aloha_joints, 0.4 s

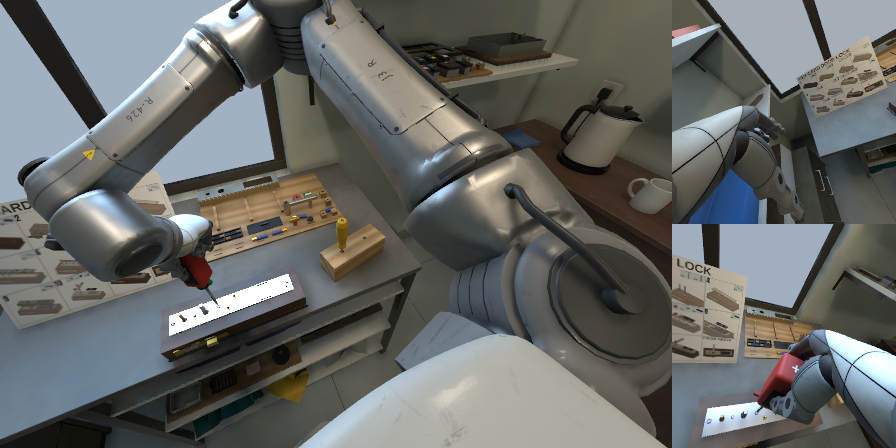R joints 109 33 -98 111 -105 88 -30, 525 -20 246, 13 14 -98, 70 -72 -1, 35, tips 14 23 134, 27 74 136, 8 75 135, -12 46 60. L joints -16 86 59 129 95 -95 32, 405 514 466, 0 0 -100, -100 0 0, 104, tips 9 10 133, 25 -112 135, 7 -113 135, -11 -113 131. Torso joints 721. Base. Head -39 46. Camera 117 -48 661, 54 -44 -72, -63 -78 0
[-0.276, 1.498, 1.027, 2.249, 1.655, -1.656, 0.567, 1.00, 0.009, 0.010, 0.133, 0.025, -0.112, 0.135, 0.007, -0.113, 0.135, -0.011, -0.113, 0.131, 1.900, 0.584, -1.709, 1.939, -1.835, 1.533, -0.528, 0.34, 0.014, 0.023, 0.134, 0.027, 0.074, 0.136, 0.008, 0.075, 0.135, -0.012, 0.046, 0.060, 0.721, 0.000, 0.000, 0.000, -0.678, 0.800]

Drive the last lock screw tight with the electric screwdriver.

[-0.276, 1.498, 1.027, 2.250, 1.656, -1.656, 0.568, 1.00, 0.009, 0.010, 0.133, 0.025, -0.112, 0.135, 0.007, -0.113, 0.135, -0.011, -0.113, 0.131, 1.886, 0.569, -1.716, 1.925, -1.835, 1.539, -0.508, 0.20, 0.017, 0.070, 0.114, 0.023, 0.049, 0.127, 0.006, 0.052, 0.125, -0.012, 0.046, 0.060, 0.722, 0.000, 0.000, 0.000, -0.678, 0.800]
